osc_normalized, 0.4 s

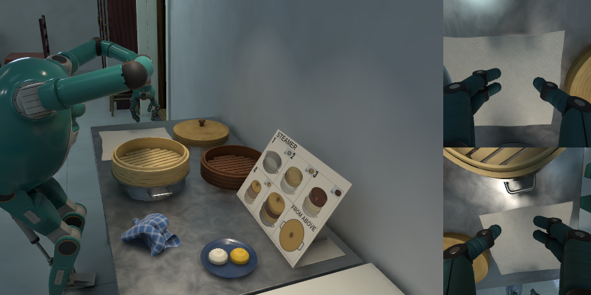R 431 -6 203, 0 0 -100, -100 6 0, 46, tips 0 -32 145, 12 31 147, -12 31 147. L 440 297 137, 0 0 -100, 100 -4 0, 46, tips 0 32 145, 12 -31 147, -12 -31 147. Base. Camera 330 -1514 764, 26 87 -42, 96 -26 6

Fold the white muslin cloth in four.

[0.000, 0.000, 0.000, 0.000, 0.000, 0.000, 0.27, 0.000, 0.000, 0.000, 0.000, 0.000, 0.000, 0.000, 0.000, 0.000, 0.000, 0.000, 0.000, 0.000, 0.000, 0.000, 0.26, 0.000, 0.000, 0.000, 0.000, 0.000, 0.000, 0.000, 0.000, 0.000, -0.111, 0.024, 0.170]
